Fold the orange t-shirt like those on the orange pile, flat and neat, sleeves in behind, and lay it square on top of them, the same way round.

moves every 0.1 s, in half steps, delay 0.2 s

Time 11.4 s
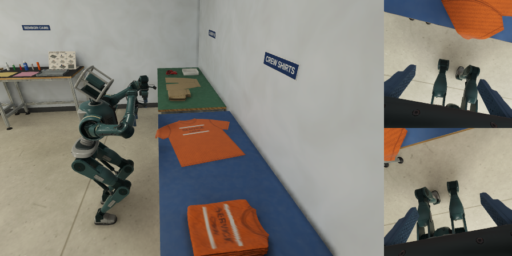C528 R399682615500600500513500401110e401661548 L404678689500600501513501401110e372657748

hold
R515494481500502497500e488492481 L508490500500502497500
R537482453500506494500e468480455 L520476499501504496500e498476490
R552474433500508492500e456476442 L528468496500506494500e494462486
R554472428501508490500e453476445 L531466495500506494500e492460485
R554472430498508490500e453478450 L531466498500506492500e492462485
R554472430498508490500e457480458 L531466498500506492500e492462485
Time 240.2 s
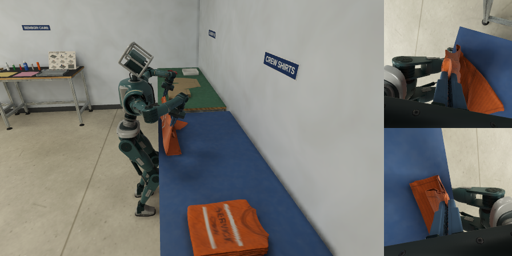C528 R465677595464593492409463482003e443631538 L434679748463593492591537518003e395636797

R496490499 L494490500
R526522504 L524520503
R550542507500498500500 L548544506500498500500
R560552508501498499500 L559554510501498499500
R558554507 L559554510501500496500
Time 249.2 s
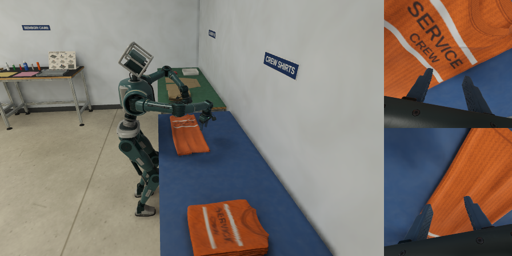C528 R525707643487598514444504417056e481641582 L494707716519598494555494583054e442628777

R479508551499468507500 L471508436495470493497
R479508551499468507500 L472508438494470495500
R477508549500470508500 L472508438497468495500
R476508551500470508500 L471508436497468495500
R477508552500468508500 L471508436495468493500
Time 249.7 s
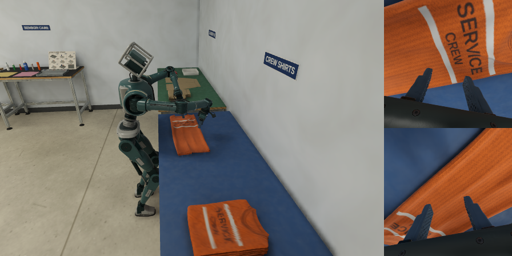C528 R519709657476597508471501404056e484643597 L486709699527596497529495595056e451627767

R477508552499468507500 L471508439495470493500e539510436
R477508552499468507500 L471508439495470493500e537510431
R480508549499468507500 L471508436495468493500e536516427
R480508549500468508500 L471508436495468493500e533520422
R484506539500476506500 L479504452497476495500
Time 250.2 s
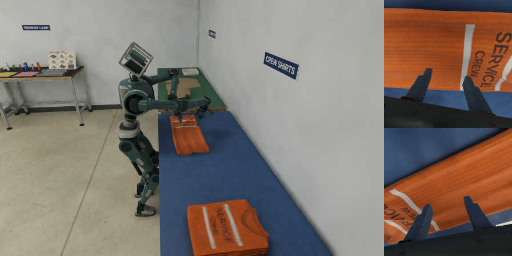C528 R513711671468595499500499400056e484646614 L478712682533594502501498600056e462630751

R491502519 L489502477
R499500504500498500500
hold
hold
R496524499 L503524503
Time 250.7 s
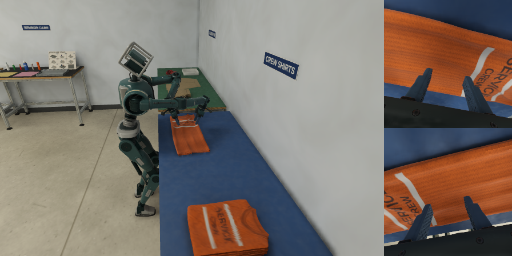C528 R510713679464593494517500401056e482648626 L474713673536593506484500599056e467633738

R490546499 L506548503500498500500
R489558498500498500500 L507558501
R490556499 L506556500
R489556498 L507556501
R490552499 L506552503e502526489
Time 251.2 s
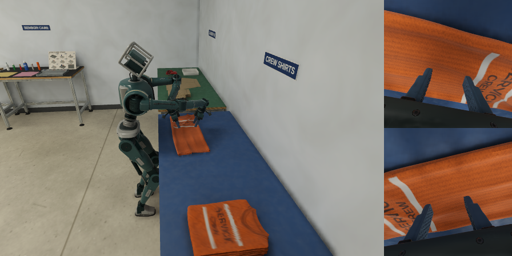C528 R508720679464593493517500402056e481653626 L475721673536593506483500599056e467639738

R493532499 L504532501e501514496
R497510500 L501510501
hold
R500502500
hold
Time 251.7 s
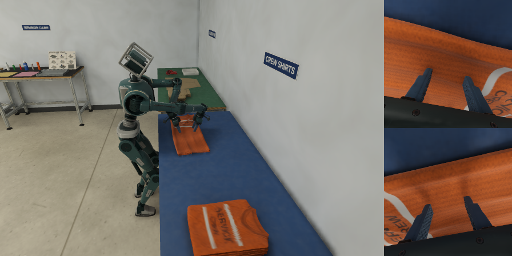C528 R506730678464593493518500402056e480658626 L476731673536593506483500599056e468645736

hold
R500510500 L500512500
R500522500 L500524500
R500522500 L500522500
R500514500 L500514500
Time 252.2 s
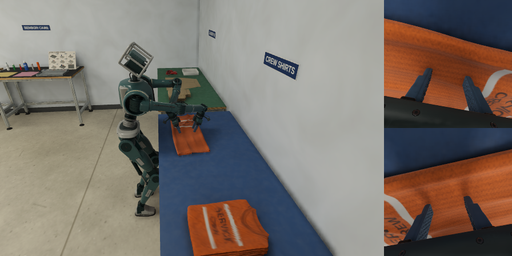C528 R506732678464593493518500402056e480659627 L476732673536593506483500599056e468646736

hold
L500504500
R500504500
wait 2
R500504500
R500506500500500500493 L500506500500498500494
hold
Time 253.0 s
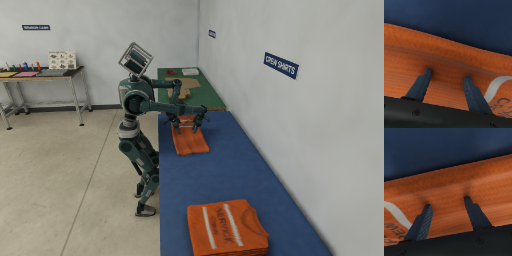C528 R506734678465593493518500402056e479661628 L476735673536593506483500599056e468648735

hold
hold
R499506499500500500495 L500506500500500503494
hold
hold
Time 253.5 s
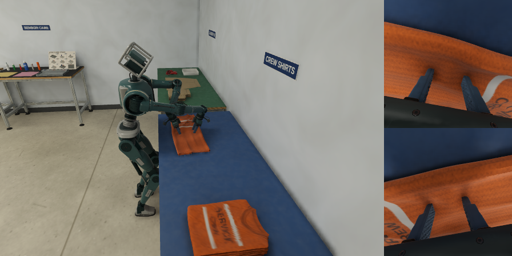C528 R506734679465593494518500402046e479661628 L476735673536593506482500598046e468648735

hold
R500506500500500500494 L500506500500500500494
hold
L499506501
hold
hold
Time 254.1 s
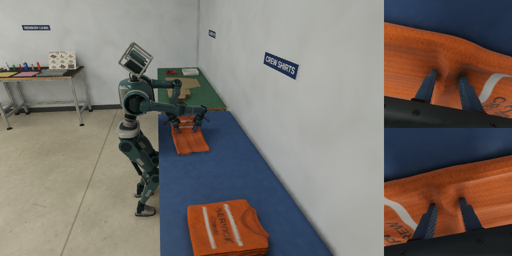C528 R506734679465593494518500402039e479661628 L476735673536593506482500598039e468648735

R500506500500500500494 L499506501500500500494
hold
hold
L499506501500500503500
R500506497499500501494 L499506501500500503494
hold
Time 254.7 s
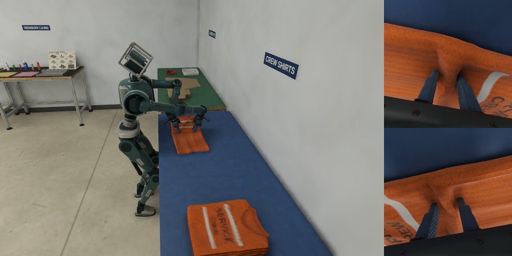C528 R506734679465593494518500402033e479661628 L476735673537593506483500598033e468648735

hold
hold
R500506500500500500494 L501506501501500501494
hold
hold
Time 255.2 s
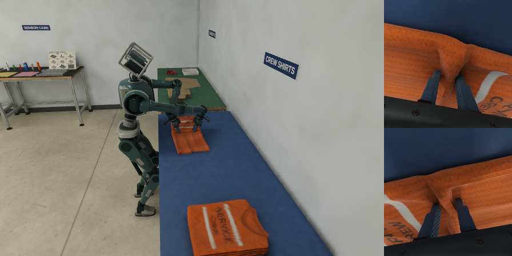C528 R506734678464593494518500402024e479661628 L476735673536593506483500598023e468648735

R499506499500500500494 L499506501500500500494
hold
hold
hold
R500506500500500500493 L500506503500500503493
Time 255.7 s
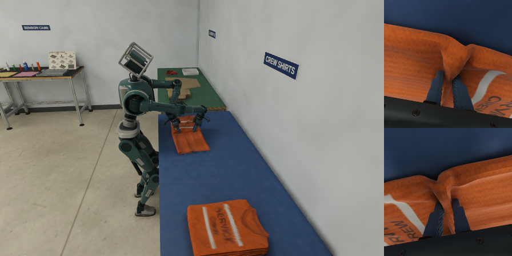C528 R506734679465593494518500402017e479661628 L476735673536593506483500598017e468648735

hold
L501508501500500500500
hold
R500506500500500500496 L499506501501500501496
hold
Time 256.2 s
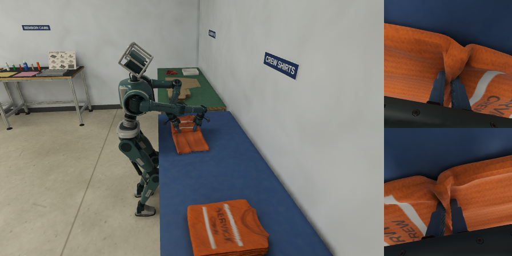C528 R506734678465593494518500402012e479661628 L476735673536593506483501598012e468648735

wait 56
R500502500 L500504503
R500492500e499486504 L500492503e501484499
R500474500e499468504 L500474500e500466497
R500456500e500454503 L500458500e501454499
R499446499e501450499 L499448499e500450503
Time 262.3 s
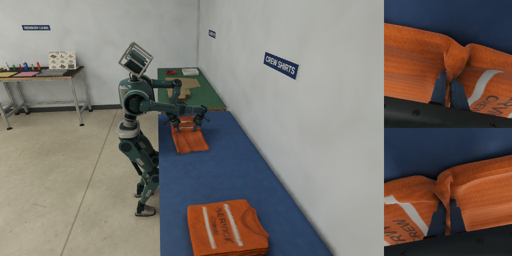C528 R506734678465593494518500402008e479659628 L476734673535593506482500598008e468647735

R500442500e503448497 L500442500e500446503
R500446500e501450499 L500446500e500448503
R500454500e500454503 L500454500e500454500
R500458500e500456503 L500458500e500456500
R500460500e500458503 L500460500e500458500
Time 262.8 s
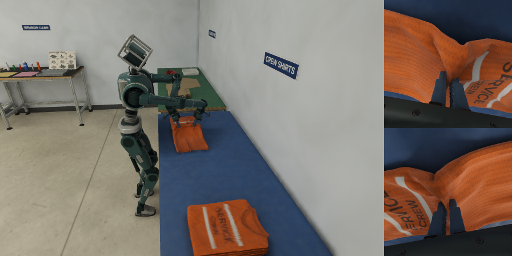C528 R506720678465593494518500402008e479646627 L476720673535593506483500598008e468633735

R500466500e497462506 L500466500e500462497
R500482500e498476509 L500482500e503476497
Re499494504
R500500500 L500500500
hold
